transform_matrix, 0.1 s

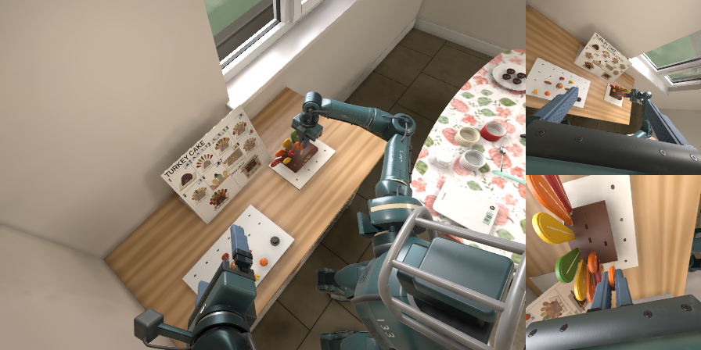R 275 -579 177, 10 12 -99, -76 65 0, 8. L 449 -24 652, 22 -74 -63, -51 -64 57, 110. Base. Camera 338 65 1114, 9 -47 -88, -100 -4 -8
right matrix: -0.645 -0.757 0.104 0.275 -0.748 0.653 0.119 -0.579 -0.158 -0.002 -0.987 0.177; gripper: 0.008
left matrix: 0.832 -0.507 0.224 0.449 -0.193 -0.644 -0.740 -0.024 0.520 0.572 -0.634 0.652; gripper: 0.110
base: 0.000 0.000 0.000

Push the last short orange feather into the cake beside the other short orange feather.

right matrix: -0.647 -0.754 0.113 0.261 -0.744 0.657 0.124 -0.625 -0.168 -0.003 -0.986 0.177; gripper: 0.006
left matrix: 0.832 -0.507 0.224 0.449 -0.194 -0.645 -0.740 -0.024 0.519 0.572 -0.635 0.651
